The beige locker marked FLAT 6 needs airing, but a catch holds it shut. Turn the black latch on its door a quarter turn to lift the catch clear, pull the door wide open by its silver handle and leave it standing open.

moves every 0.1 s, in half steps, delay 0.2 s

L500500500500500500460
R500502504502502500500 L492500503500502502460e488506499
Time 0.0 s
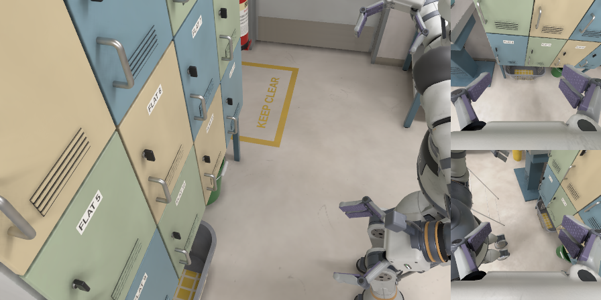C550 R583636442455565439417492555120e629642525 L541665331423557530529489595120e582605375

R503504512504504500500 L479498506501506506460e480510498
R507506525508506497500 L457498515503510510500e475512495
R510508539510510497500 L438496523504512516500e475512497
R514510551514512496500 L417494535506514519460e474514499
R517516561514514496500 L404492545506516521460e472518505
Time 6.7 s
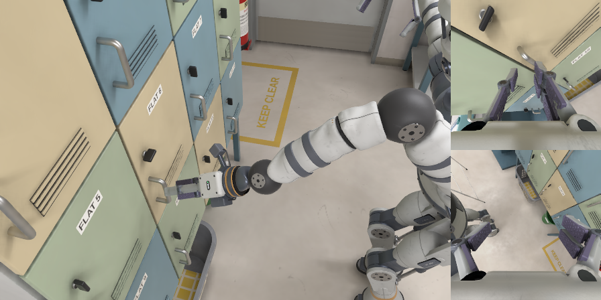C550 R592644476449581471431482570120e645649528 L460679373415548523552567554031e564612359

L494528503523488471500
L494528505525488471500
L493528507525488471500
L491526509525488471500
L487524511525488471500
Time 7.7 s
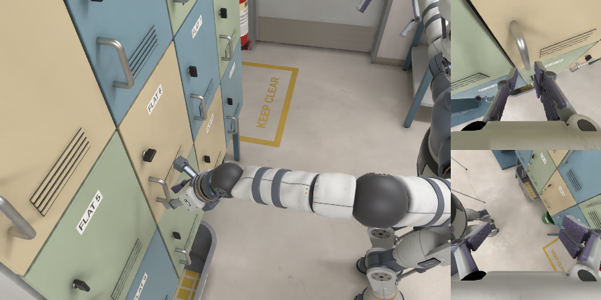C550 R592644476449581471431482570120e645649528 L456692376441574533556508582031e551631332

L479506514506498495500
L485500512
hold
hold
hold
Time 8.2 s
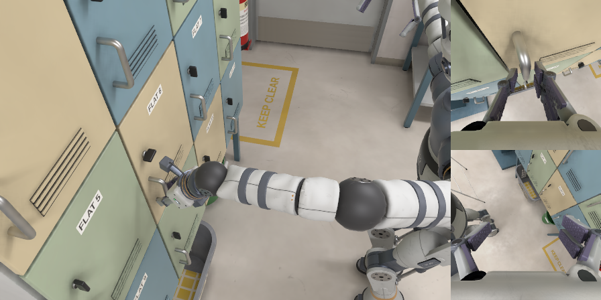C550 R592644476449581471431482570120e645649528 L451693380445576536554500584027e545640336

hold
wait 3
Le494516487
Le494526479
Re494502501 Le493532477
Le494532481
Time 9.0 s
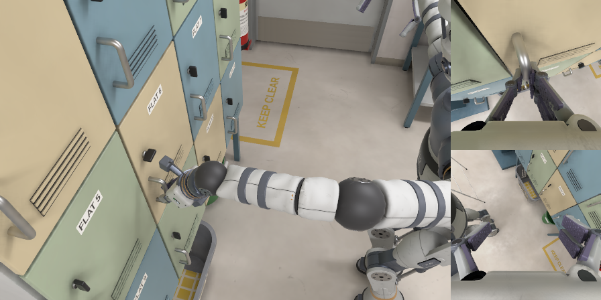C550 R592644476449581471431482570120e645649528 L451693380445576536554500584011e545641335

Le496534480
Le492536485
L502500500e498530484
L510500499500496500500e504512481
L522500498500490500500e509494475
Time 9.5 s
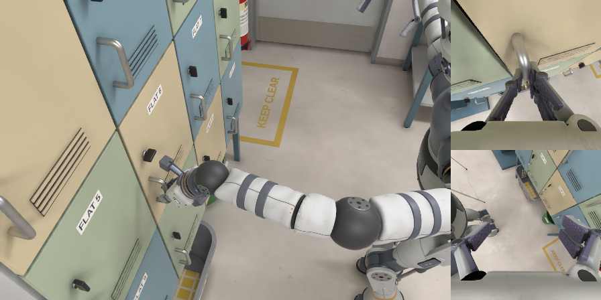C550 R592644476449581471431482570120e644650528 L451693380445576535554500584011e544648331

L542500495500484498500
L562500495500482498500
L578500499500480498500
L593500506500478498500
L606500512500476498500
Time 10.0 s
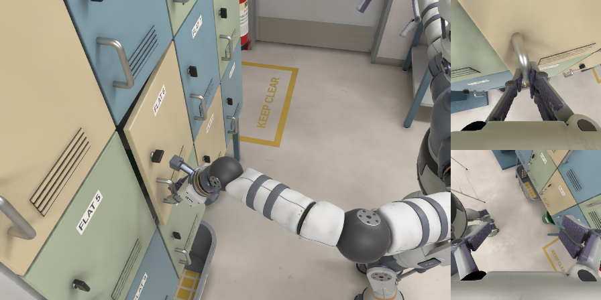C550 R592644476449581471431482570120e644650528 L456693379442575531547501588011e547647324

R502500500 L609500522500476498500
L606500531500476496500
L605500539502476496500
L602500549502476496500e498472532
L599500558500476498500
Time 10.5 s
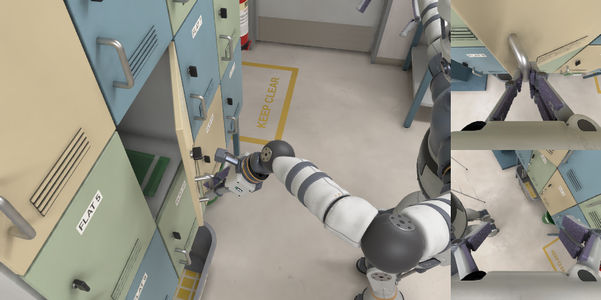C550 R592644476449581471431482570120e644650528 L481693382436575517526501597012e554637317

L592500564500476498500
L586500571502476498500
L581500580502478498500
L576502584500478500500
L568502591500478500500
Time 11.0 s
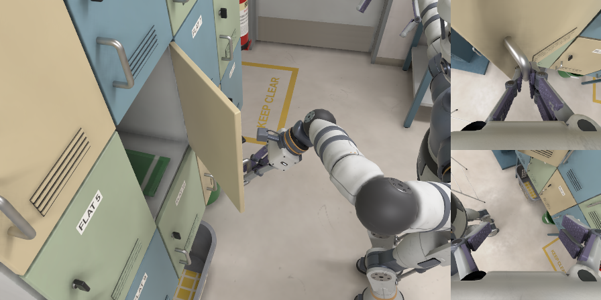C550 R592644475449581471431482570120e644650528 L502693394434575504506500600012e552629331

L561502596500478500500
L553502601502480500500
L546502604502480500500
L533502599500482500500
L524502594500484500500
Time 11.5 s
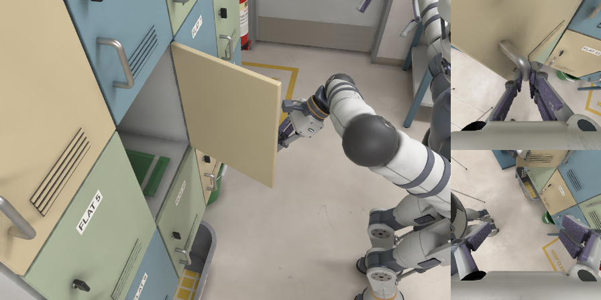C550 R592644475449581472431481570120e644649528 L520693417435575489484500599012e553625361

L517502581500488500500
L511502567500490500500
L505502548500494500500
L503502530500498500520
hold
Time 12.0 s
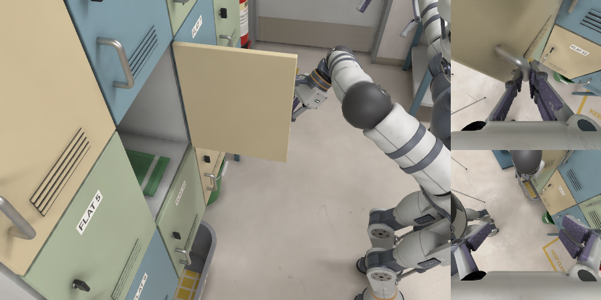C550 R592644476449581472431481570120e644649528 L526693436437575481471500596012e559630385

hold
hold
L500500500500500498500
hold
hold
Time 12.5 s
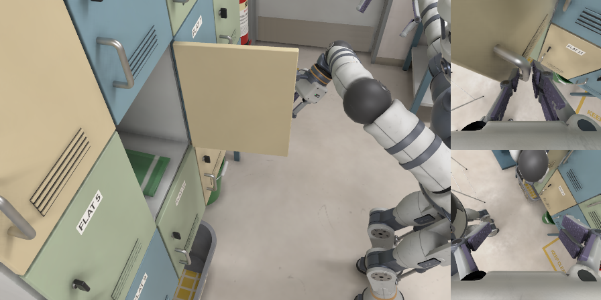C550 R592644476449581471431482570120e644650528 L526693442437575479469500595025e560631389

hold
L508492503
L519482506
L537468510502504496500
L551464510503508490540
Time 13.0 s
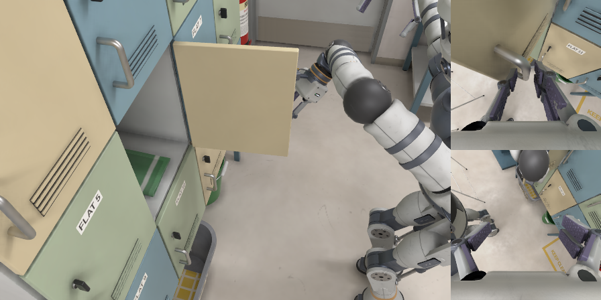C550 R592644476449581471431482570120e644650528 L527693442438576479469500595032e560631389

L565472509504512481540
L571486506505516475540
L567500503505518471540
L554510500505516473540
L540512498504512479540
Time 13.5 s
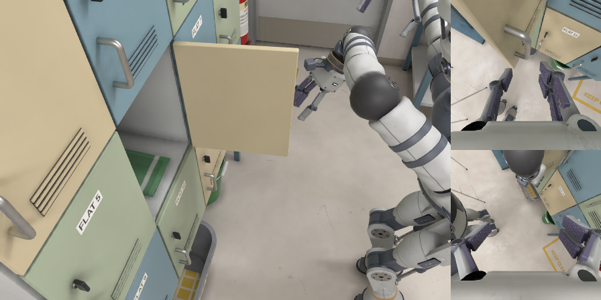C550 R592644476449581471431482570120e644650528 L541686444446583487478500597064e562627386

L526510499502508486540
L514504500501504492540
L504504500502502496529
L500502500500500500500
hold
